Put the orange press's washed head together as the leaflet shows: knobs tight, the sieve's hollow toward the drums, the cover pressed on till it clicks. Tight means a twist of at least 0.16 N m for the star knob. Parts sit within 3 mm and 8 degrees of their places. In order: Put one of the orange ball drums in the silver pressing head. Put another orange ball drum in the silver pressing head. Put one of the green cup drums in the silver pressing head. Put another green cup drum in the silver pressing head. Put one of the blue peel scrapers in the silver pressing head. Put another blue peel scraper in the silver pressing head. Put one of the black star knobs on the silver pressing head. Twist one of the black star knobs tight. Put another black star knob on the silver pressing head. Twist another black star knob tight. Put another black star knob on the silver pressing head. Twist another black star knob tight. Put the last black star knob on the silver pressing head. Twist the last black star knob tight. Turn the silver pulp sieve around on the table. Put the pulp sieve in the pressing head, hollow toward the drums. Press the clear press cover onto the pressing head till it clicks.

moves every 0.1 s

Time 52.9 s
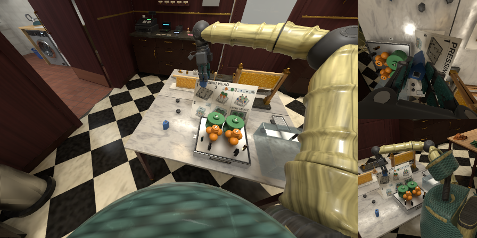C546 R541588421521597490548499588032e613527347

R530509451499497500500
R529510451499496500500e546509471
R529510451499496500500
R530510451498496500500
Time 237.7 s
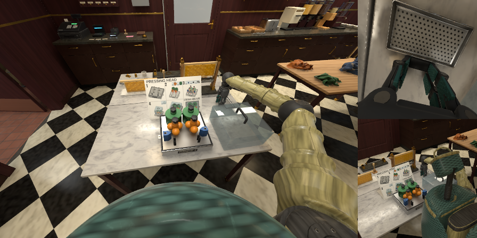C546 R592667460500600500518500402043e627590347

R500490500500492500500
R502482499500484499500
R506482498500475499500
R509487497500469500500
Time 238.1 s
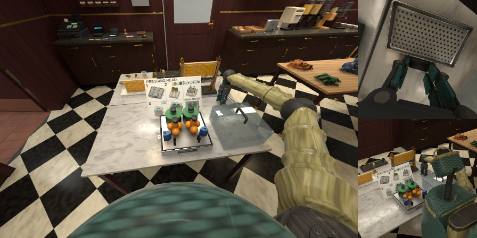C546 R593661460500600500541500409043e628587347

R511492497500466500500
R512494498500465500500
R512495497500466500500
R512496497501466499500e507502495
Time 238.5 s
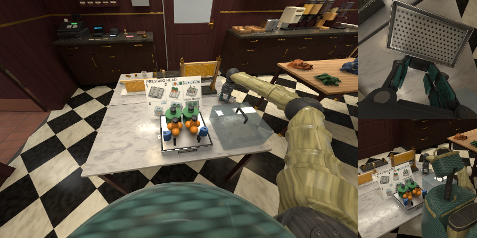C546 R599659458500600499582500442043e631585345

R512498497501466499500
R512499497500466500500
R513498497500466500500
R513497497501466500500
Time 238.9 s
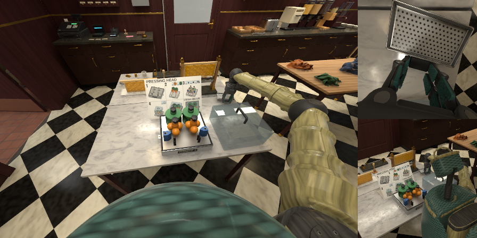C546 R604659457500600500600500491043e634586342

R512498497501466500500
R512499497500466500500
R512501497500466499500
R513501497501466500500
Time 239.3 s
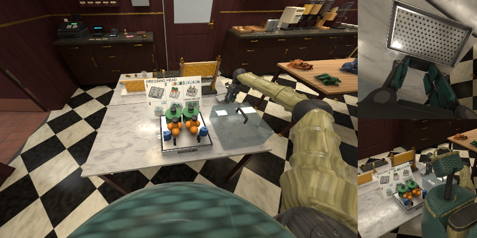C546 R610659456500600500590500543043e636585341

R513502496501465500500e507504494
R513504496500466500500
R511509497500468500500
R510512498501472500500
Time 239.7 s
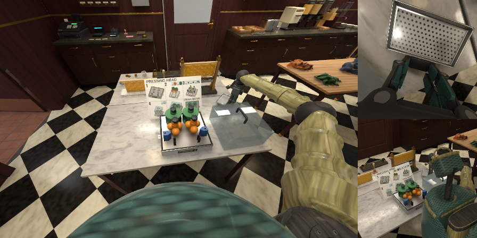C546 R616661455500600500557500582043e639586339

R506514498501483500500
R502513499500494500500
R499508500
R500502500
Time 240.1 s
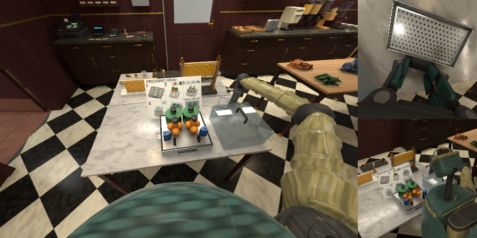C546 R618667454500600500543500590044e639588338

hold
R499500500
R499501500500499500512
hold
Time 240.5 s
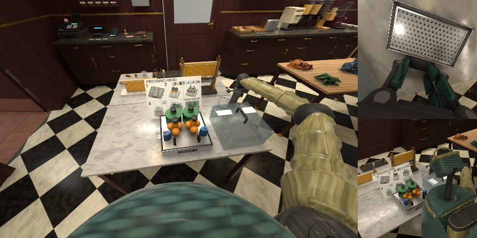C546 R618667454500600500543500590045e638588339

hold
hold
R499496500
R499485500
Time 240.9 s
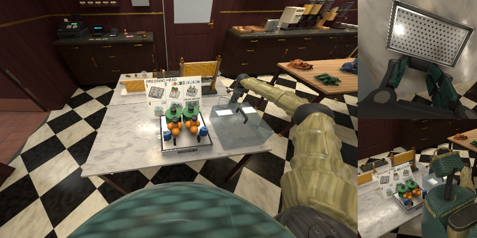C546 R618667454500600500543500590056e638588339

R499474499501500502500
R500472499504500508500
R501478499507500514534
R502488499508500518500
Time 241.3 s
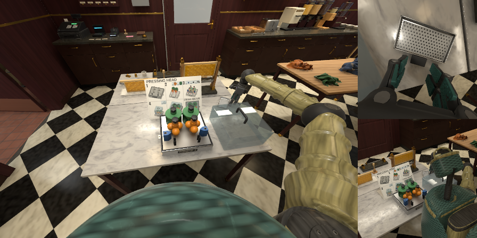C546 R618656454489599506543500590057e644585334

R502494498509501520500
R502497498509501520500e519515477
R502497498510500520500
R502499498510500521500
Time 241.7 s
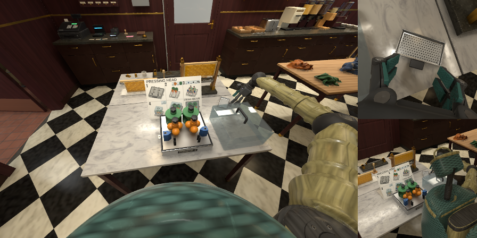C546 R619655454461590519543500590090e652590324

R504500498509500521500
R504500498509501520500
R503500498509501518500
R502500499506500511500
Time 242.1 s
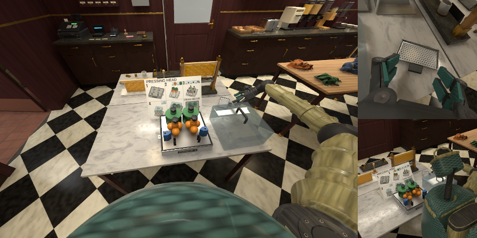C546 R620654453438572530544500590090e656597317

hold
hold
R498499499
R498499499501500501477
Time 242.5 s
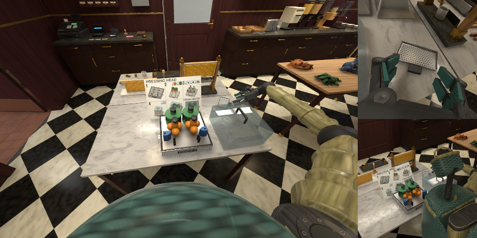C546 R620655453435570531543500590090e656598316

R495501501503500507500
R493504503506500513500
R492507503507500516500
R491509503507500517500
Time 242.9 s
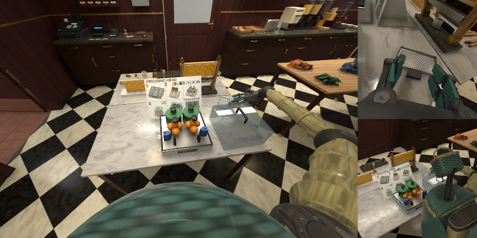C546 R618656454425556536543500590067e655604315

R490512503507500514500
R490515503505500510500
R491513502503500505500
R495510501
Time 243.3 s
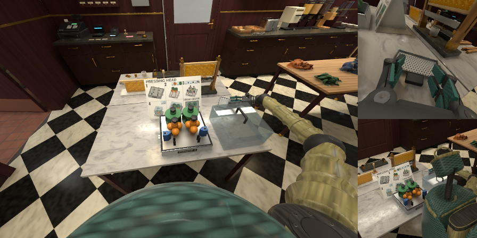C546 R614662455418541539543500590067e651613316

R498505500
R497501500
hold
hold
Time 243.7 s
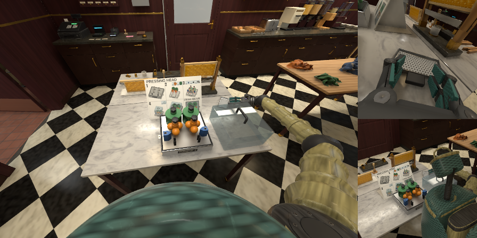C546 R614664456418541539543500590067e651614316

R500500500500500501460
R499499500500500500460
R499499500500500500460
R500499500500500500460
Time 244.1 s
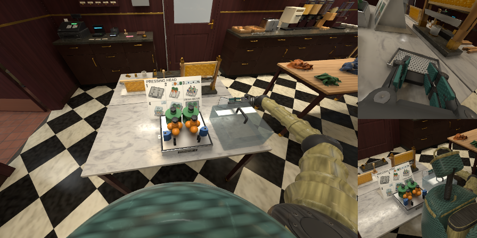C546 R614664456418541539543500590043e651614317

R500496499500500500490
R499483499499500500490
R499467500498500499490
R499452499496501497500
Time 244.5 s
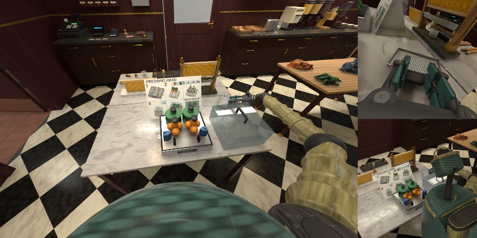C546 R613657456418542539543501590043e653610316

R499443498493501496500
R497440496491501496500
R493441494490501496500e508471498
R487444487488502494500e509472495
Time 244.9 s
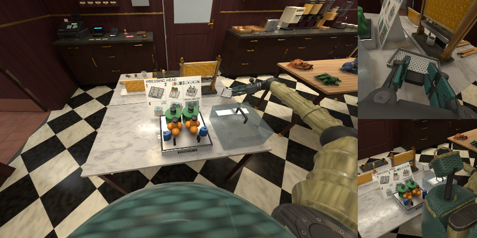C546 R612632454422552535546510588043e658596315

R481448480487503493500
R473456473486504493500
R467465468484504492500
R462474465484504491500
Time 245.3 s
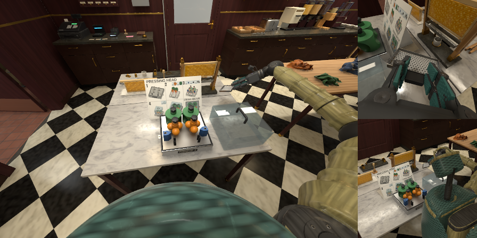C546 R601613443431567526554523581043e663584311

R459480462484504491500
R457485460484505491500
R458488459485505491500e499491502
R457489459485505491500
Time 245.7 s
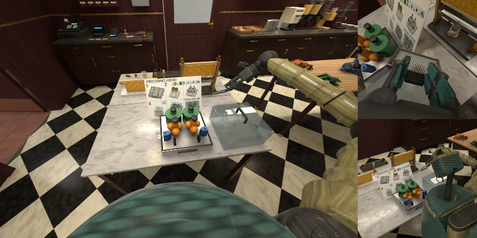C546 R583606426443581515564532570043e664577310

R456489460485505491500
R456488460486505490500
R456489460486506490500
R457489460487506489500
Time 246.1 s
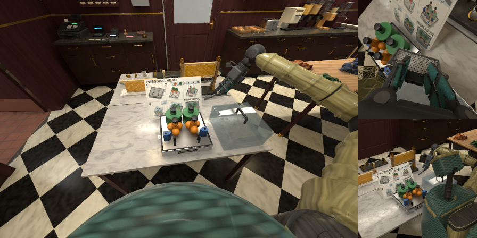C546 R565602409457590502575535556043e661572315

R457488459487506489500e484489522
R456488459487507489500e481491525
R456489459487507488500
R456489459487507488500
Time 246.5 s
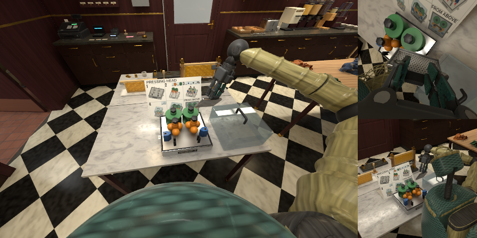C546 R546598391473596488587529540043e653567325

R456489459487507488500
R457489459488507487500
R457491460489507487500
R458497461489507487500e464489530
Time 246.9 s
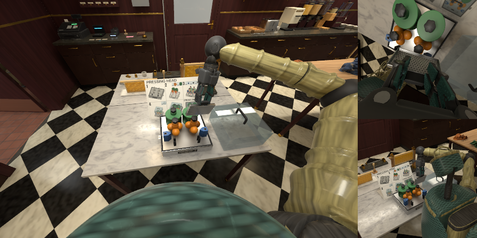C546 R528593374490596475595517526043e640559337

R459505462490506488500
R465519468491505489500
R471530473493504491500
R479540480495503494500e480514516
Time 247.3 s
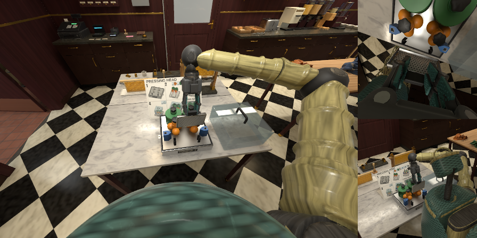C546 R513600359504593463599503516043e626556348

R487541489497502497500e490520510
R494536495498501499500e494519506
R498527498
R498513498
